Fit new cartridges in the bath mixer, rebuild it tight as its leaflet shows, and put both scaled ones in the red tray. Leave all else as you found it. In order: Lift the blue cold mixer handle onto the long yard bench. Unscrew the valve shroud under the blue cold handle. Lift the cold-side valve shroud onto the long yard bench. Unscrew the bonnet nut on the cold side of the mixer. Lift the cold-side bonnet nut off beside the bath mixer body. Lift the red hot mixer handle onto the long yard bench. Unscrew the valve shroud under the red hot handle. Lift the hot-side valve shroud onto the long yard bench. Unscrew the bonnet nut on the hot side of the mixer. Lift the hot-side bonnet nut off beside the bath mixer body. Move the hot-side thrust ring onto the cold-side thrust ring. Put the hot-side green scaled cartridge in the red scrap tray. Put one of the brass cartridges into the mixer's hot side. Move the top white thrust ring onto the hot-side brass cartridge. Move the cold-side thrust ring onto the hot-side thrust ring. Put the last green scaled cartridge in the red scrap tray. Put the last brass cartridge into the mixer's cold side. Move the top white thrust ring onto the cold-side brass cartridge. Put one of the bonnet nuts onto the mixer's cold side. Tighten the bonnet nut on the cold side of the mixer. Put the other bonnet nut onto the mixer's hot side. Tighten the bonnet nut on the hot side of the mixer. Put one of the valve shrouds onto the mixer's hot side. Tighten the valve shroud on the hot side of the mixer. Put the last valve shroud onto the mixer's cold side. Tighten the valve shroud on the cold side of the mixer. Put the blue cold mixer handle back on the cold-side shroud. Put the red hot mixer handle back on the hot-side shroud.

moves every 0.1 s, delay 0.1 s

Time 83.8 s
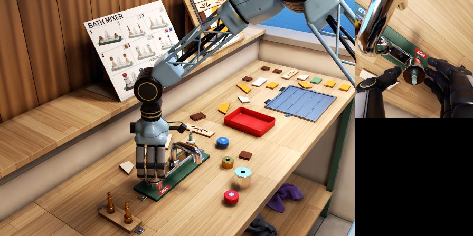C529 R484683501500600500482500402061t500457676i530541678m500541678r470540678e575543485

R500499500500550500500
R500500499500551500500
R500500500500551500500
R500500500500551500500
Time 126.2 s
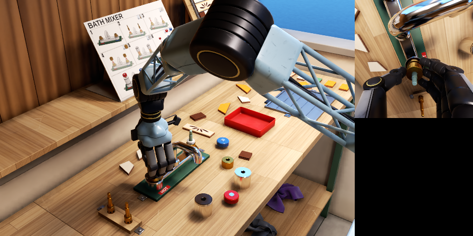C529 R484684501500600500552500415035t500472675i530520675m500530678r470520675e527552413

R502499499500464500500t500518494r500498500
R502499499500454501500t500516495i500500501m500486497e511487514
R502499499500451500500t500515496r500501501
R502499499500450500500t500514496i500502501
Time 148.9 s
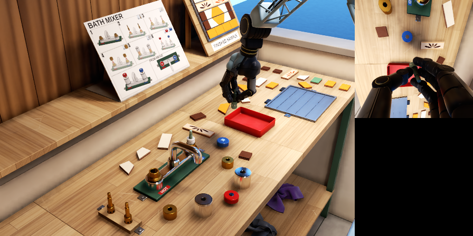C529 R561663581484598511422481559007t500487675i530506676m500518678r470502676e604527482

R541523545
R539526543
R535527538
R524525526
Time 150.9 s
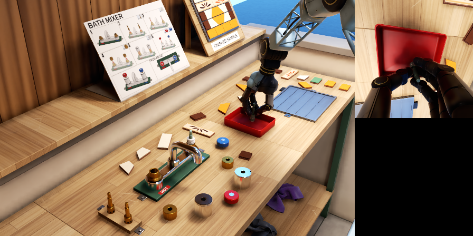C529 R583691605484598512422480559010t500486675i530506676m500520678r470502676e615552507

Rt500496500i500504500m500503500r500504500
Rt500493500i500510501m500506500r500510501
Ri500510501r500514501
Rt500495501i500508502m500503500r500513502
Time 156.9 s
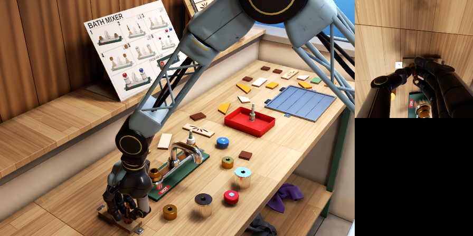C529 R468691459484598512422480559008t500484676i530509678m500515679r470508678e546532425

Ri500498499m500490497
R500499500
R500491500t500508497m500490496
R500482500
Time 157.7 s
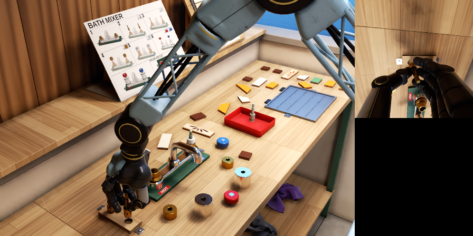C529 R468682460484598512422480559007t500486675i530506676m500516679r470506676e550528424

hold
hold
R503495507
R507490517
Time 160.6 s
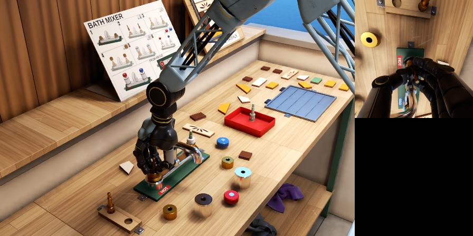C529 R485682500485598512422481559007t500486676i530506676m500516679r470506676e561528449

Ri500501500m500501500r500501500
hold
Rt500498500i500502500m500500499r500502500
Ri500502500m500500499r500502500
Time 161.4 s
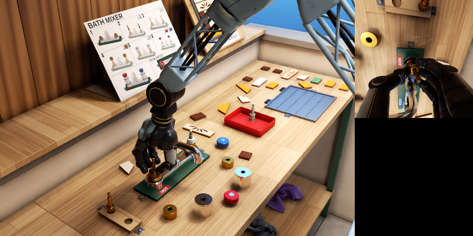C529 R485682500485598512422481559020t500479675i530514677m500522678r470514677e561528449

Rt500500501i500504501m500498500r500504501
Rt500503500
hold
Rm500499500
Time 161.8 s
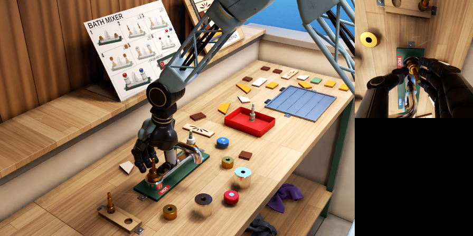C529 R485682500484598512422481559021t500476676i530520678m500521678r470519678e561528449

hold
R500493500500500499500t500497500i500504500m500503500r500504500
R500482500t500493500i500507500m500507500r500507500
R500470500499500499500t500491500i500509500m500509500r500509500
R501463500498500498500
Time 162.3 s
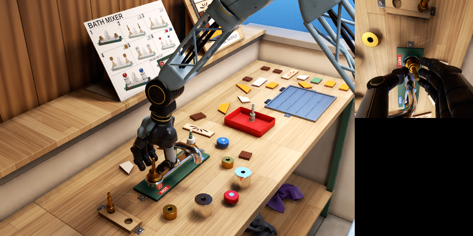C529 R485679500485598512422481559025t500475676i530523678m500523678r470523678e562526448

R504463506
R510466516498500498500
R520474528498500497500
R528482539498500497500
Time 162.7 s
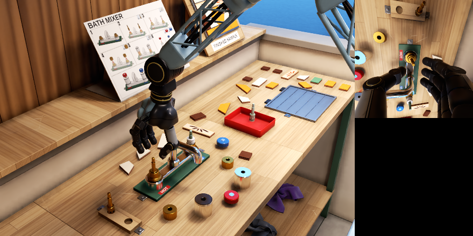C529 R487664502487599509421484560038t500468676i530529678m500530678r470529678e569521446

R532492544498500497500
R533497547498500497500
R533502547498500497500
R533507547498500497500
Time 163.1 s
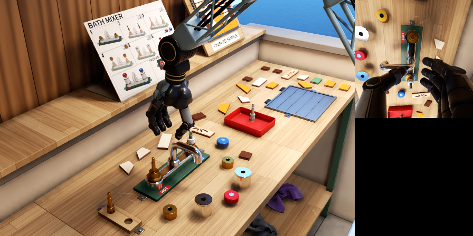C529 R502659522492599506421490560038t500468676i530529678m500530678r470529678e576521457

R531513543498500497500
R527520537498500497500
R518524525
R508524512499500499500
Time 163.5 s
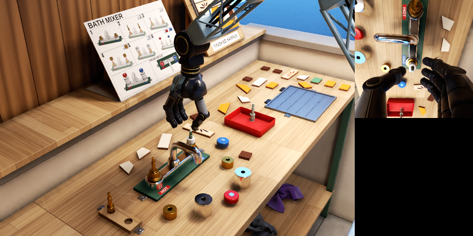C529 R513665537495600503420494560038t500468676i530529678m500530678r470529678e578526465

R502517502500500499500
hold
hold
R500499500
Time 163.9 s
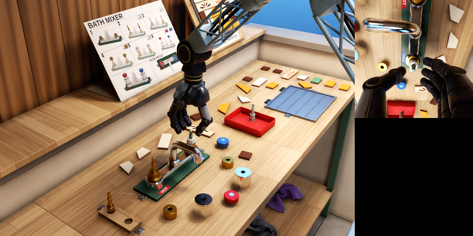C529 R515672540497600502420496560038t500468676i530529678m500530678r470529678e576530470

hold
R500505500
R500513500
R501520500t500504500i500496500m500496500r500496500
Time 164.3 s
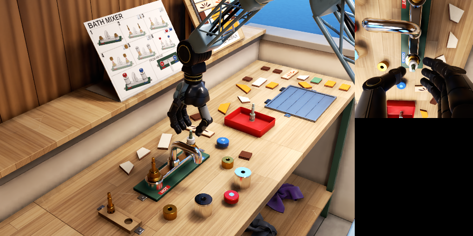C529 R515672540497600503420496560038t500468676i530529678m500530678r470529678e576530470

R500522500t500506500i500495500m500494500r500495500
R500516500i500495500r500495500
R500507499t500506500i500495500m500494500r500495500
Rt500503499i500498499m500498499r500499499
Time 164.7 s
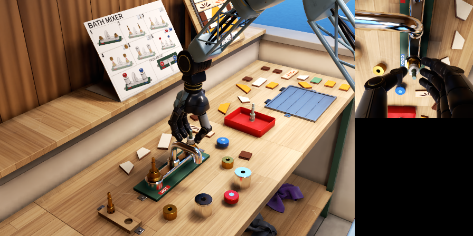C529 R515680540497600502420496560029t500473676i530525678m500525678r470525678e573534473

R500500500t500509497i500496499m500495499r500496499
Rt500514495i500493498m500492497r500494498
R500493500t500514495m500491497r500493498
R500480500i500495499m500489497
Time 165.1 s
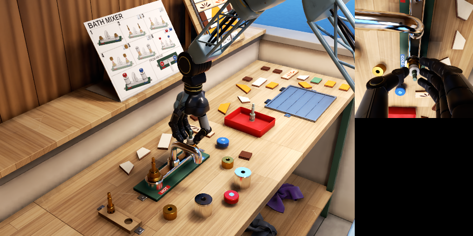C529 R515681540497600503420496560023t500478675i530520677m500524678r470520677e573534473

R500470500t500509497
R500467500t500507498i500499500m500489497r500499500
R500475500t500505499i500501500m500490497r500500501
R500487500t500504499r500501501
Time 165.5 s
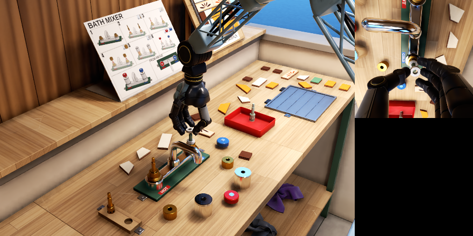C529 R515671540497600503420496560023t500480674i530516676m500526679r470516676e576529469

Rt500503499i500502501m500491498r500502501
Rt500502500i500502501m500492498
Ri500502501r500502501
R499497498t500502499m500493498
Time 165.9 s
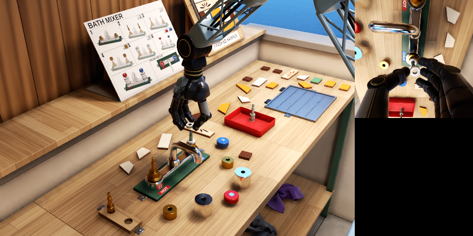C529 R515667540497600503420496560023t500478675i530517677m500525679r470517677e577528468

R496491494t500502499i500502500r500502500
R488486484t500501499r500502500
R479484471
R470487461t500504499m500493498
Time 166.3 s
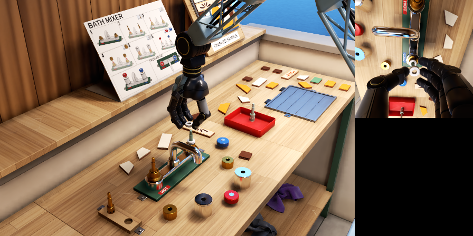C529 R513664537497600503420496560024t500477676i530519677m500524679r470519677e577526465

R466491455t500507498i500499500m500492498r500498500
R465496453t500508498i500498500
R465500452
R466506454499500500500
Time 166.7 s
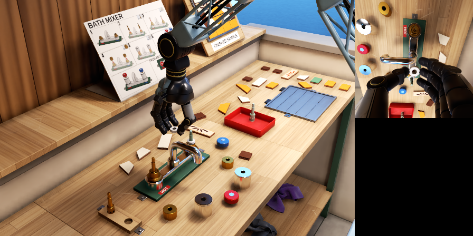C529 R499660520497600503420496560023t500477676i530519677m500524679r470519677e573523456

R468512458t500504499m500492498
R475516467t500503499i500501500m500493498r500501500
R484517480t500502499
R493513491t500501499i500502500m500494498r500502500
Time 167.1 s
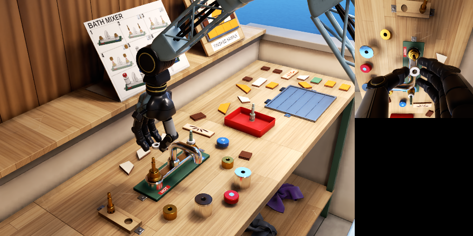C529 R486665503497600502420496560023t500478676i530518677m500524679r470518677e565525449

hold
Rt500503499m500493498
Rt500506499i500499500m500492498r500499500
R500500500t500508498i500497500r500497500
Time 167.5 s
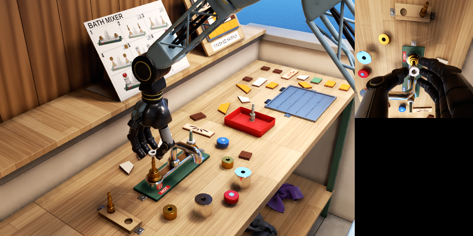C529 R485668500497600502420496560024t500476676i530520677m500524678r470520677e563526449

R500505500m500491498
R500512500m500492498
R500519501t500504499i500501500m500492498r500501500
R500523501t500502499m500493498
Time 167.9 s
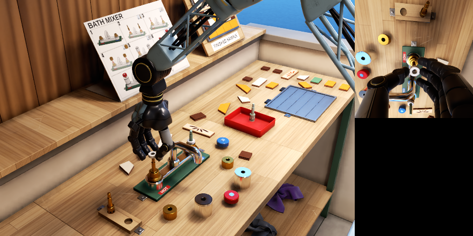C529 R484670500497600502420496560023t500478676i530517677m500524679r470517677e562527450

R501524500i500502500m500494498r500502500
R500523500t500501500i500502501
R500518500t500501500i500501500m500497499
R500511500t500501500i500499500m500501500r500499500
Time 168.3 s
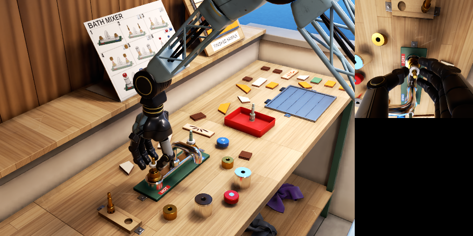C529 R485680501497600502420496560024t500476676i530519677m500524679r470519677e558532453

R501505500t500501499i500499499r500499500
Rt500500499i500501500m500501500r500501500
Rt500499500m500501500
Rt500498500i500502500m500501500r500502500
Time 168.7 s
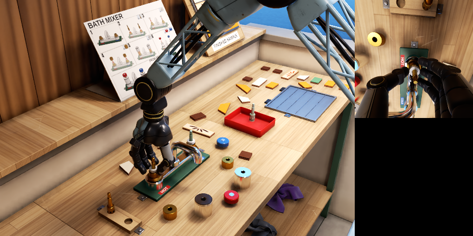C529 R485683501497600502420496560026t500476676i530518677m500526679r470518677e557533454

Rt500494500i500505500m500505500r500506500
Rt500495500i500506500m500503499r500506500
Ri500506501m500501500r500506501
Rt500499500m500499500
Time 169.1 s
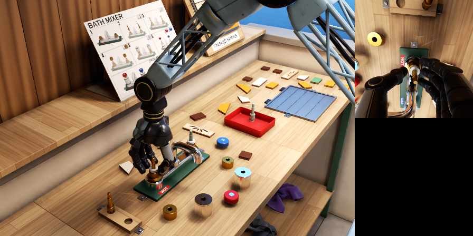C529 R485683501497600502420496560033t500472676i530523677m500529679r470523677e557533454

R500496500t500497500i500505501m500501500r500504501
R500490500
R500482500r500503500
R500475500i500501500
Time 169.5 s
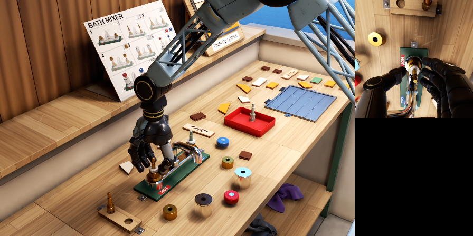C529 R485680501497600502420496560037t500469676i530529678m500529678r470528678e558531452

R500472500
R500472500
R506472508
R517472523
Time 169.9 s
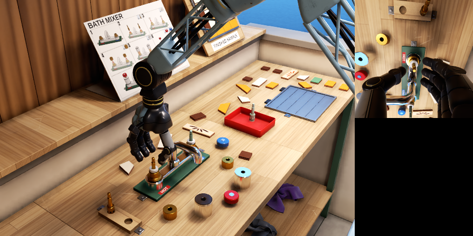C529 R485671501497600502420496560038t500468676i530529678m500530678r470530678e562527450

R529476539
R537485549
R540495553
R541501555
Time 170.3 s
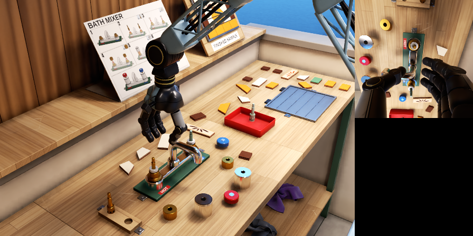C529 R495661514497600502420496560038t500468676i530529678m500530678r470530678e570523454

R540509553
R537519549
R526527535
R513531517
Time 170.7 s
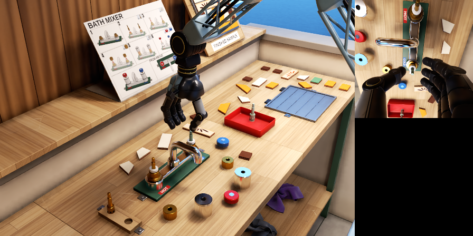C529 R512664536497600502420496560038t500468676i530529678m500530678r470530678e577526465

R502524503
R500512498
hold
hold
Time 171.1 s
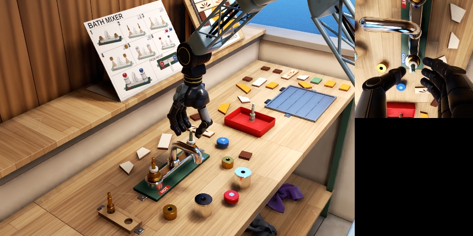C529 R515674540497600502420496560038t500468676i530529678m500530678r470530678e575531471

R499500500
R500505500
R501513500
R501519500t500504500i500496500m500496500r500496500
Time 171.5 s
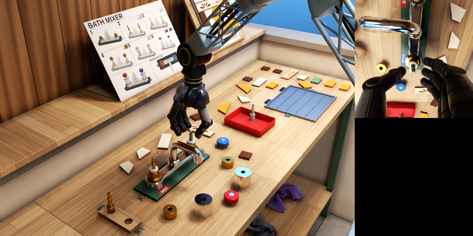C529 R515675540497600502420496560038t500468676i530529678m500530678r470530678e575531471

R500521500t500505500i500495500m500494500r500495500
R500517500t500505500i500495500m500494500r500495500
Rt500505500i500495500m500494500r500495500
R500501500t500505500i500495500r500495500
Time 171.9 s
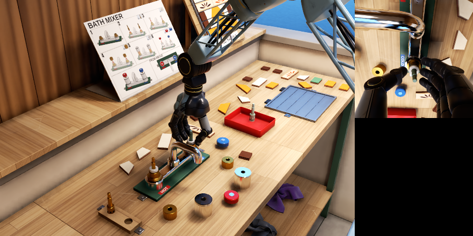C529 R515683540497600502420497560029t500472676i530525678m500525678r470525678e573535474

Rt500505499i500497499m500497499r500498499
Rt500510496i500496498m500494497r500496498
R500495500t500512495i500495498m500492497r500495498
R500485500t500509496i500497499r500497499
